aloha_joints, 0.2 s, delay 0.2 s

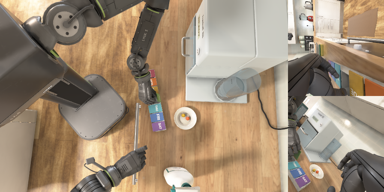R joints 86 24 -113 103 -128 2 -151, 446 120 182, 8 46 -88, 16 87 47, 25, tips 13 13 90, 13 66 91, 5 37 62, -8 33 55, -18 33 50. L joints 51 86 -117 129 -50 -36 58, 334 303 45, 59 31 -75, -46 89 0, 14, tips 13 -21 105, 13 -58 105, 5 -36 61, -9 -34 55, -18 -33 50. Torso joints 892. Camera 395 183 906, -11 11 -99, 67 74 1
[0.895, 1.494, -2.039, 2.249, -0.865, -0.628, 1.018, 0.17, 0.013, -0.021, 0.105, 0.013, -0.058, 0.105, 0.005, -0.036, 0.061, -0.009, -0.034, 0.055, -0.018, -0.033, 0.050, 1.497, 0.416, -1.964, 1.791, -2.231, 0.043, -2.635, 0.31, 0.013, 0.013, 0.090, 0.013, 0.066, 0.091, 0.005, 0.037, 0.062, -0.008, 0.033, 0.055, -0.018, 0.033, 0.050, 0.892]

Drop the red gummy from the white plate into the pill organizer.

[0.910, 1.507, -2.021, 2.363, -0.778, -0.719, 0.867, 0.17, 0.013, -0.021, 0.105, 0.013, -0.058, 0.105, 0.005, -0.037, 0.062, -0.009, -0.034, 0.055, -0.018, -0.033, 0.050, 1.498, 0.416, -1.964, 1.791, -2.231, 0.043, -2.635, 0.31, 0.013, 0.013, 0.091, 0.013, 0.065, 0.091, 0.005, 0.037, 0.062, -0.009, 0.034, 0.056, -0.018, 0.033, 0.051, 0.892]
